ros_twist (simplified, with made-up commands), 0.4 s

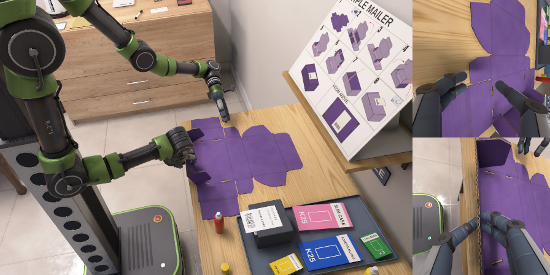R 366 -34 44, 41 44 -80, 90 -6 43, 0, tips 0 -9 144, 12 5 145, -12 5 145. L 563 163 52, 14 -62 -77, -22 -78 59, 50, tips 0 34 145, 12 -33 146, -12 -33 146. Base. Camera 328 -877 945, 10 72 -68, 98 -20 -8

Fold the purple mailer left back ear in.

right_twist: {linear: {x: 0.000, y: -0.001, z: 0.033}, angular: {x: 0.00, y: 0.00, z: 0.00}}
right_gripper: {position: 0.000}
right_thumb: {thumb_x: 0.000, thumb_y: 0.000, thumb_z: 0.000}
right_index: {index_x: 0.000, index_y: 0.000, index_z: 0.000}
right_middle: {middle_x: 0.000, middle_y: 0.000, middle_z: 0.000}
left_twist: {linear: {x: 0.009, y: -0.004, z: -0.014}, angular: {x: 0.00, y: 0.00, z: -0.01}}
left_gripper: {position: 0.050}
left_thumb: {thumb_x: 0.000, thumb_y: 0.000, thumb_z: 0.000}
left_index: {index_x: 0.000, index_y: 0.000, index_z: 0.000}
left_middle: {middle_x: 0.000, middle_y: 0.000, middle_z: 0.000}
cmd_vel: {linear: {x: 0.000, y: 0.000}, angular: {z: 0.000}}
